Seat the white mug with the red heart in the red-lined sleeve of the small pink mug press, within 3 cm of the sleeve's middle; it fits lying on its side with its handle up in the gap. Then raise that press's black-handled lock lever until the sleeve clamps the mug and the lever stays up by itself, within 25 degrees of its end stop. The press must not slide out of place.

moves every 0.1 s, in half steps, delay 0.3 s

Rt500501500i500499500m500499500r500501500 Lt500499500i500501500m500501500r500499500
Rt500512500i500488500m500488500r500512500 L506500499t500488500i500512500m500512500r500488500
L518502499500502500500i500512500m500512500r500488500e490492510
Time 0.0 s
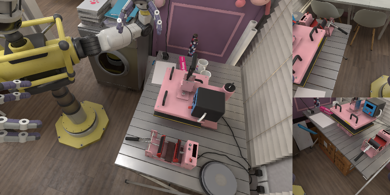C555 R391626325573554542556489418202t529383735i529616735m471616735r471384735e258674280 L493628461496563422400500505202t529617735i529383734m471383734r471617734e498686565

Rt500510499i500490499m500490499r500510499 L536504497502504502500t500490500i500511500m500511500r500489500e478486525
Rt500506499i500490499m500490499r500510499 L552504496504504501500t500494500i500511500m500511500r500489500e470476534
Rt500505500i500489500m500489500r500511500 L572506494504504499500t500495500i500511500m500511500r500489500e478472525
Rt500506500i500488500m500488500r500512500 L590508493504506499500t500494500i500511500m500511500r500489500e504476499
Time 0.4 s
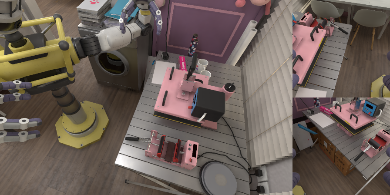C555 R391627325573554542556489418184t529395735i529605735m471605735r471395735e258674280 L496628461495563423400500506185t529605735i529395735m471395735r471605735e497686566

Rt500508500i500488500m500488500r500512500 L602510493504506499500t500493500i500511500m500511500r500489500e524484479
Rt500508500i500488500m500488500r500512500 L612512489506506499500t500492500i500511500m500511500r500489500
Rt500508500i500488500m500488500r500512500 L610512489506504499500t500492500i500511500m500511500r500489500
Rt500508500i500495500m500495500r500505500 L606516492506502499500t500492500i500511500m500511500r500489500
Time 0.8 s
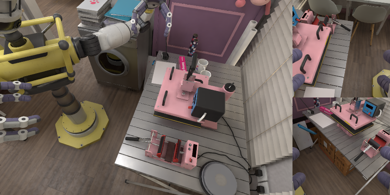C555 R391626325573554542555488418162t529403734i529591735m471591735r471409735e257674280 L513630460489566426401498513163t529597735i529409735m471409735r471592735e495680569

Rt500509500i500495500m500495500r500505500 L607528496507500497500t500491500i500511500m500511500r500488500
Rt500510500i500496500m500496500r500504500 L604536498507498495500t500491500i500512500m500512500r500488500
Rt500505500i500499500m500499500r500501500 L598546502t500491500i500512500m500512500r500488500e511494486
Rt500505500i500488500m500488500r500512500 L591554505503494493500t500490500i500512500m500512500r500489500e502504498
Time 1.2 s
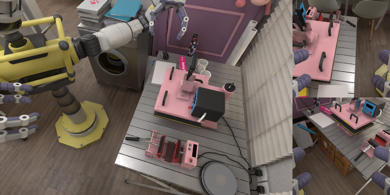C555 R391626325573554542555488418137t529416734i529579734m471579734r471421734e258674280 L539634458483569429402495520135t529585735i529424735m471424735r471576735e504674560

Ri500498500m500498500r500502500 L589560507503494493500t500490500i500505500m500505500r500495500e500504500
Rt500500501i500499500m500499500r500501500 L589564507505494495500t500490500i500504500m500504500r500496500
Rt500502500i500504500m500504500r500496500 L587564508505494495500t500489500
L589566509t500498499i500506499m500506499r500494499
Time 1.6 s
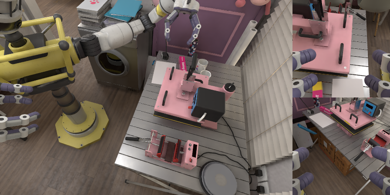C555 R391626325573554542555488418123t529423734i529572734m471572734r471428734e258674280 L557644459483570431402496520111t529574735i529437735m471437735r471563735e506674558

L587564510503494493500t500491498i500519497m500519497r500482497
L589566507505492493500t500495499i500506499m500506499r500494499
L587566508t500497501i500494501m500494501r500506501e512498488
L589568507505494493500e515498483
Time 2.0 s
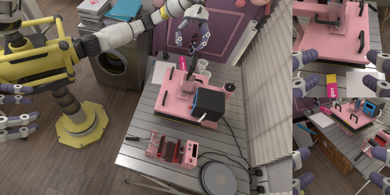C555 R391626325573554542555488418123t529425734i529574734m471574734r471426734e258674280 L576658461484571432402497519097t529564734i529442734m471442734r471558734e507673557

L586570504e517496481
L579568499503494495500e517494481
L573568496503494495500e515496481
L570570493e514498479
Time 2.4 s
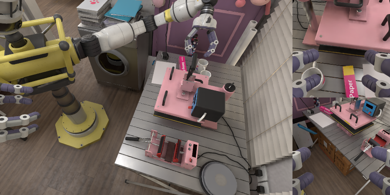C555 R392626325573554542555489418123t529425734i529574734m471574734r471426734e258674280 L595673463486573433402498518093t529560735i529441734m471441734r471559734e510672553

L559562491e513498481
L547552489e511498484
L533538492e506498491
L521526494e502502498
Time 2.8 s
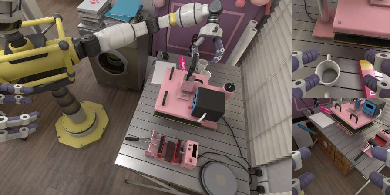C555 R391627325573554542555489418123t529425734i529574734m471574734r471426734e258674280 L611687462487573433401498517094t529560735i529440735m471440735r471560735e515670546

L512512498
L506504499
hold
hold
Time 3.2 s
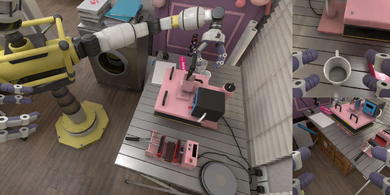C555 R391627325573554542556489418123t529425734i529574734m471574734r471426734e258674280 L617695460488574433401499516094t529560735i529440735m471440735r471560735e518670542

Lt500499500i500501500m500501500r500499500
L500508500502498500500t500497500i500504500m500504500r500496500
L502522500t500489498i500516498m500516498r500484498
L505540495502498500500t500496499i500506499m500506499r500494499
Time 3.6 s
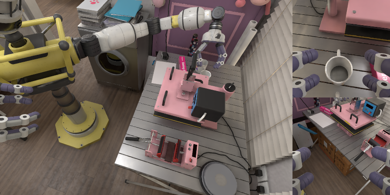C555 R391626325573554542556489418123t529425734i529574734m471574734r471426734e258674280 L618695460490574434401500515094t529560735i529440735m471440735r471560735e517670542

L507552493502496500500t500486498i500518497m500518497r500482497
L504560489t500503501i500494501m500494501r500506501
L500560488
L500554490
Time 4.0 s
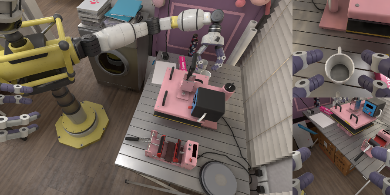C555 R391626325573554542556489418123t529425734i529574734m471574734r471426734e258674280 L618702460491575435401500514077t529552734i529450733m471450733r471550733e517670543

Re500498500 L498546492e494512509
L499538494
L501528494
L499518496
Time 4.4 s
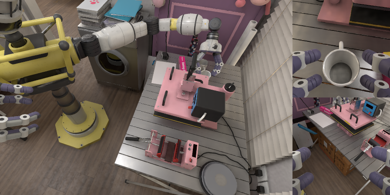C555 R391626325573554542556489418123t529425734i529574734m471574734r471426734e258674280 L619714457491576435401500513084t529555735i529445734m471445734r471555734e515671546

L500512498
hold
hold
hold
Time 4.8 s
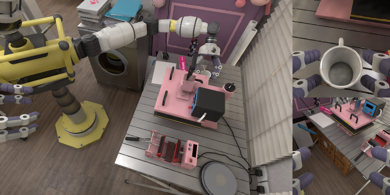C555 R391626325573554542556489418123t529425734i529574734m471574734r471426734e258674280 L618720456491575435401500513084t529555735i529445734m471445734r471555734e515673547

hold
hold
Lt500488500i500512500m500512500r500488500
hold
Lt500488500i500512500m500512500r500488500
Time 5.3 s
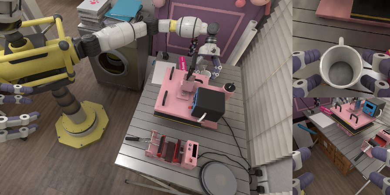C555 R391626325573554542556489418123t529425734i529574734m471574734r471426734e258674280 L618720456491575435401500513084t529555735i529445734m471445734r471555734e514673547

Lt500498500i500502500m500502500r500498500
L500500500t500490497i500514497m500513497r500487497
Lt500480494i500528492m500527492r500474492
Lt500475492i500535488m500534488r500466489
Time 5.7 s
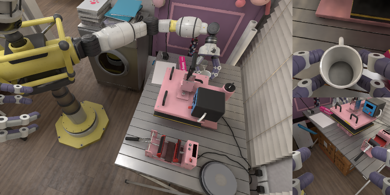C555 R391626325573554542556489418123t529425734i529574734m471574734r471426734e258674280 L618720456491575435401500513064t529545735i529455735m471455735r471544734e514673547

Lr500468489
Lm500533489
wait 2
Rt500512500i500488500m500488500r500512500 L498490502
L498480502
Rt500512500i500488500m500488500r500512500 L497464505
